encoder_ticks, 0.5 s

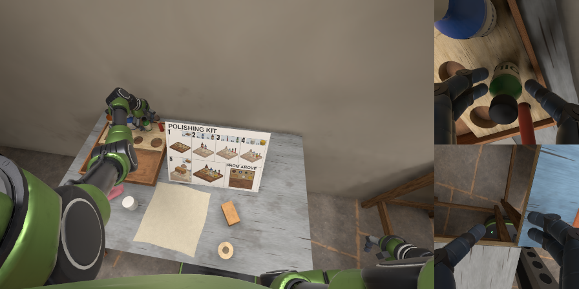R joints 74 -15 133 33 -110 102, 190 -482 162, -13 -13 -98, -95 -26 16, 53, tips 0 -36 146, 12 34 146, -12 34 146. L joints 28 39 44 35 -66 112, 668 474 69, -4 2 -100, 86 -50 -4, 45, tips 0 32 146, 12 -30 146, -12 -31 147. Torso joints 696. Base. Camera 101 12 887, 52 8 -85, 16 -99 0
2895,1878,3559,2423,800,3204,53,0,-36,146,12,34,146,-12,34,146,2366,2496,2550,2441,1302,3325,45,0,32,146,12,-30,146,-12,-31,147,696,0,0,2048

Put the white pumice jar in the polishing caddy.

2896,1878,3559,2423,800,3203,53,0,-36,146,12,35,146,-12,35,146,2380,2410,2826,2421,1132,3417,63,0,44,146,12,-43,147,-12,-43,147,696,0,0,2048
